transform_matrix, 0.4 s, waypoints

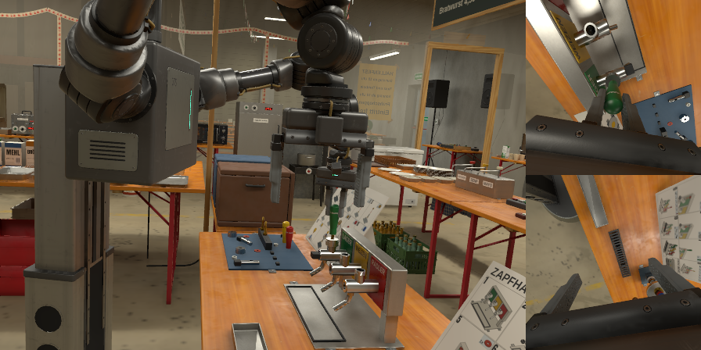R 437 -360 1170, 0 0 -100, 99 17 0, 110. L 514 242 1016, 0 0 -100, -93 37 0, 26. Base. Camera 409 -989 1287, -8 99 -15, 99 9 7
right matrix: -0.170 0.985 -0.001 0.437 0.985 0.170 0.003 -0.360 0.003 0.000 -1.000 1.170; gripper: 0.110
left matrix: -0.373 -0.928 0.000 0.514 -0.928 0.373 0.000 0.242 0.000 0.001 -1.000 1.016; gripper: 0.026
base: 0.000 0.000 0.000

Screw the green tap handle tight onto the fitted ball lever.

right matrix: -0.172 0.985 -0.003 0.437 0.985 0.172 0.004 -0.360 0.004 -0.003 -1.000 1.169
left matrix: -0.253 -0.967 0.001 0.514 -0.967 0.253 0.003 0.243 -0.003 0.000 -1.000 1.017; gripper: 0.036
base: 0.000 0.000 -0.001
